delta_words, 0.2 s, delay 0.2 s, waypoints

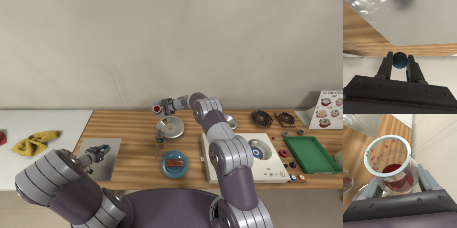R -92 648 602, -77 58 27, -21 -63 75, 73. L -424 818 423, 22 61 77, -93 -12 36, 33. Base. Head 0 49. Camera 891, 0 75 66, 100 0 0

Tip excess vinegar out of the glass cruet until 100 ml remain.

R left 40 near 20 tipnear 10 cw 11 tipleft 4 close 14 L left 1 ccw 1 close 6 B500500500 E497500
